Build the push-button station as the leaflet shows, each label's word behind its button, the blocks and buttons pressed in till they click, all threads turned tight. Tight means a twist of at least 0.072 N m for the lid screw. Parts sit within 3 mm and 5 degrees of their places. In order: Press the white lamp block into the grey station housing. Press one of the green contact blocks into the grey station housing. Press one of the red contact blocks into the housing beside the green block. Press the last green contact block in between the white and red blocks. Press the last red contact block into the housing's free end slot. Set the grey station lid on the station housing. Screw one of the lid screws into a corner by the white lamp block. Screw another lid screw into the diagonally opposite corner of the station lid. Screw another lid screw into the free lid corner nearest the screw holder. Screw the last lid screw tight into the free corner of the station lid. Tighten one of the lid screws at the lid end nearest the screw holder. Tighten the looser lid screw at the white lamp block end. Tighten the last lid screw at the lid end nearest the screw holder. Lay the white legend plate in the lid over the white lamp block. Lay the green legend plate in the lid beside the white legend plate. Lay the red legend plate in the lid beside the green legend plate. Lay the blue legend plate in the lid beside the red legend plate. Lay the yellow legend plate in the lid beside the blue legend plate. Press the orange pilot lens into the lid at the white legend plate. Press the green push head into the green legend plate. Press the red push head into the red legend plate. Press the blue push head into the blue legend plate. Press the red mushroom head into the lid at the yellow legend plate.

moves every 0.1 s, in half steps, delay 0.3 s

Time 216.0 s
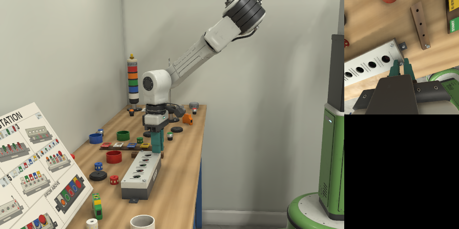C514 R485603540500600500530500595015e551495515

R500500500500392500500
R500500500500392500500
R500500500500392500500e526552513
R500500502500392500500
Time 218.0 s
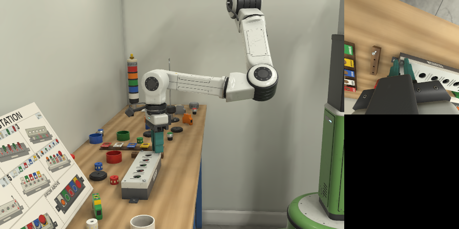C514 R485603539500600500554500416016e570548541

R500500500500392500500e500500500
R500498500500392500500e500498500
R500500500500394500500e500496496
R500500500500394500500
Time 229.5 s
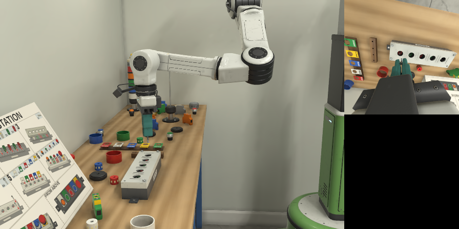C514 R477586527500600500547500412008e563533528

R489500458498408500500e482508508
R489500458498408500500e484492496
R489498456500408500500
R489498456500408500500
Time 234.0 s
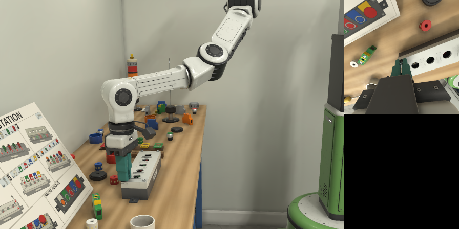C514 R464602481500600500550500586008e529528535

R498500500500606500500
R498500500500606502500
R498500500500606502500
R498500500500606502500
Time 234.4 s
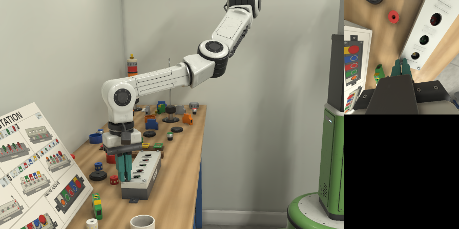C514 R464602481501600500597499525008e530526533

R498500500500606502500
R498500500500606502500
R498500500500606502500
R498500500500606502500
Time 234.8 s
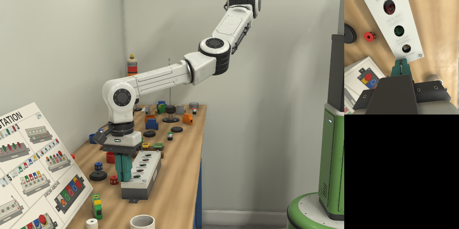C514 R464602481500600500586500449008e531523531

R498500500500606500500
R498500500500606500500
R498500500500606502500
R498500500500606502500e502498498
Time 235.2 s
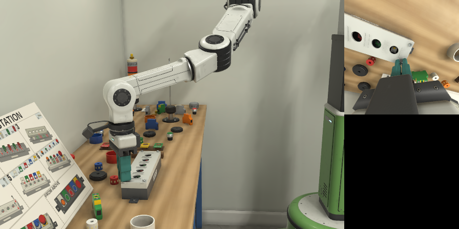C514 R465602481500600500514500401008e532521529

R498500500500606500500
R498500500500606500500
R498500500500606500500
R498500500500606500500
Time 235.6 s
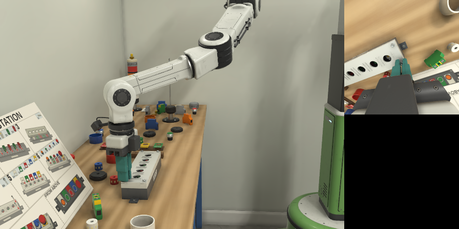C514 R464603481500600500448500415008e532519529

R498500500500606500500
R498500500500606500500
R498500500500606500500
R498500500500606500500
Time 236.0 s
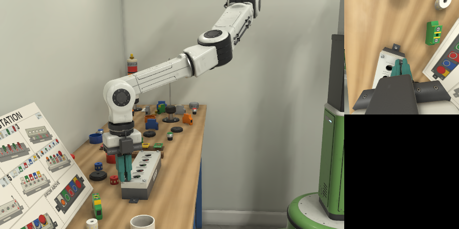C514 R464603481500600500401500487008e532517528

R498500500500606500500
R498500500500600500510
R498500500500570500508
R498500500500536500500
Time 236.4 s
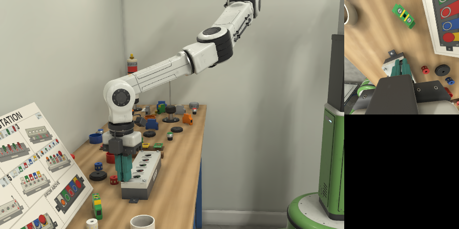C514 R464603481501600500415500553008e531515527

R498500500500514502500
hold
R502500500
hold
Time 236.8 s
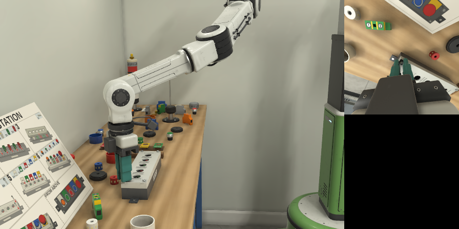C514 R464603481500600500446500584016e531515527

hold
hold
R500500500500456500500
R500500500500410500500e498512504
R500498502500392500500
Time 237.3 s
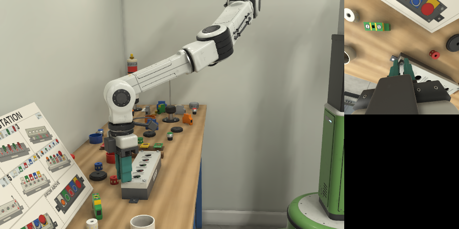C514 R464603481500600500443500582016e531515527

R500498502500390500500
R502498500500390500500
R500500500500390500500
R500500500500390500500
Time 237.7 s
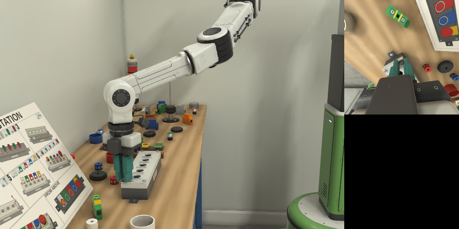C514 R464603481500600500401500516016e532516527

R500500500500390500500
R500500500500390500500
R500498500500390500500e500516508
R500498500500390500500
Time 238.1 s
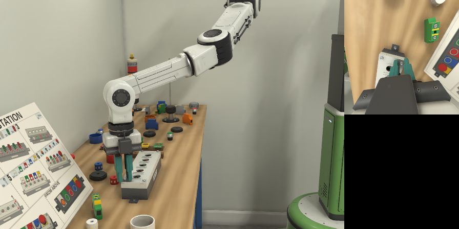C514 R464603481500600500421500438016e531518528

R500500500500390500500
R500500500500390500500
R500500500500390500500
R502500500498390500500
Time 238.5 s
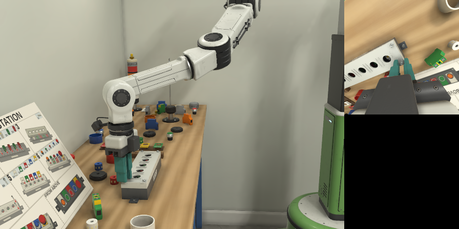C514 R464603481500600500492500400016e531521529

R502500500498390500500
R500500500500390500500
R500500500500390500500
R500498500500390500500
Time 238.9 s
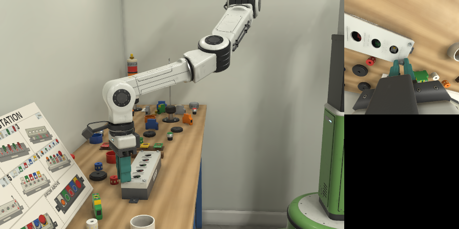C514 R464603481500600500560500420016e532523530

R500498500500390500500
R500500502500390500500
R500500502500390500500
R500498500498390500500
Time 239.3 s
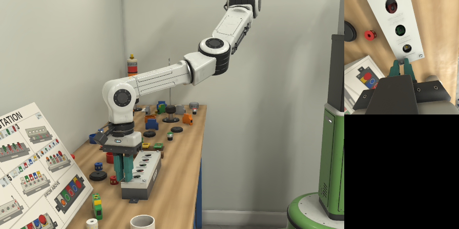C514 R464603481500600500600500500016e531525532

R500500500500390500500
R500500500500390500500
R500500500500390500500
R500500502500392500500
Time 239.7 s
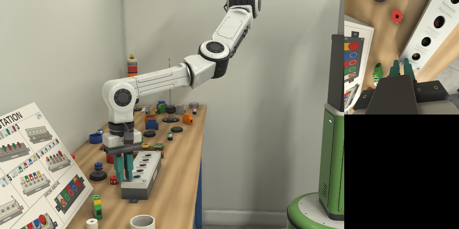C514 R464603481500600500568500574016e530527534

R500500502500398500484
R500498500500428500500
R502498500500462500500
R502500500
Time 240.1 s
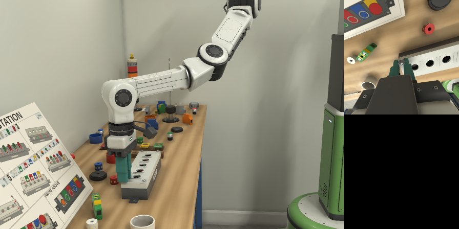C514 R464603481500600500505500600016e529530536

hold
hold
hold
hold
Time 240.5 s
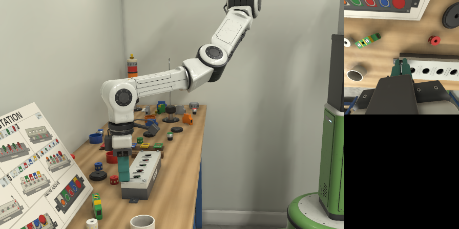C514 R464603481500600500488500599008e529530536

R500500500500544498500
R500500500500590498500
R500500500500608500500
R500500500500610500500
R500500500500610500500
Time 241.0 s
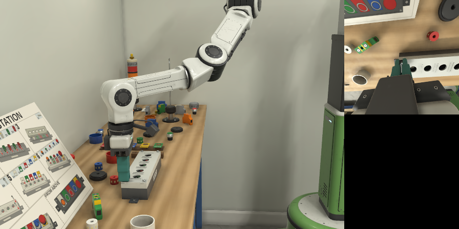C514 R464603481500600500521500598008e529529536

R500500500500610500500
R500500498500610500500
R500500498500608500500
R500500498500608500500
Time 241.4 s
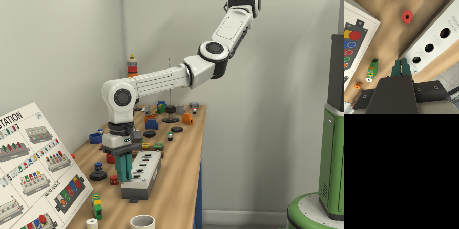C514 R464603481500600500591500542008e530527533

R498500498500610500500
R498500498500610500500
R498500498500610502500
R498500498500610502500
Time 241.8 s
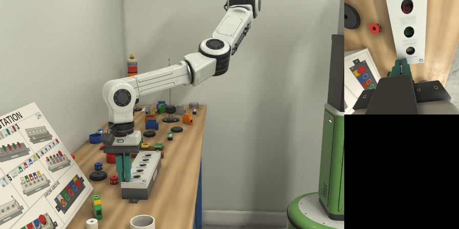C514 R465603481500600500596500472008e531524531

R498500498500608502500
R498500498500608502500
R498500500500610502500e500496498
R496500500500610502500
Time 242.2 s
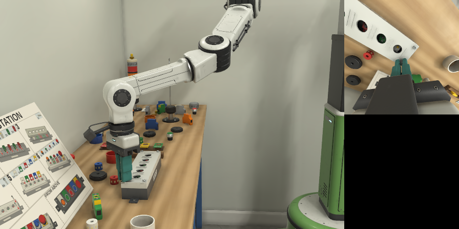C514 R465603481500600500536500407008e532522530

R496500500500610502500
R498500500500610502500
R498500500500610502500
R498500500500610500500
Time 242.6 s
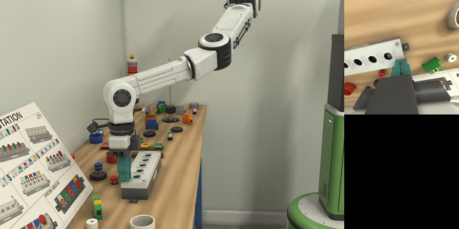C514 R465603481500600500456500410008e532520529

R498500500500610500500
R498500502500610500500
R498500502500610500500
R498500502500610500500
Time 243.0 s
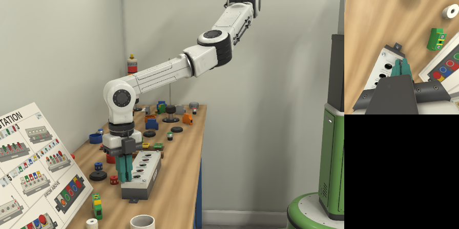C514 R465603481500600500408500461008e531518528

R498500502500610500500
R500500502500608500500
R500500502500602500510
R500500502500572500508
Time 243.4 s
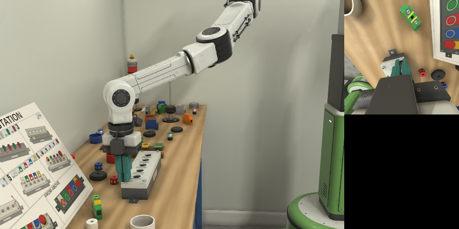C514 R464603481500600500409500541008e531516527

R500500500500538500500
hold
hold
hold
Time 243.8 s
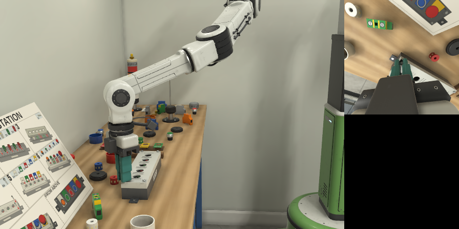C514 R464603481500600500445500583016e531514527

R502500500500500500500
hold
hold
hold
R500498502500454500500e502510502
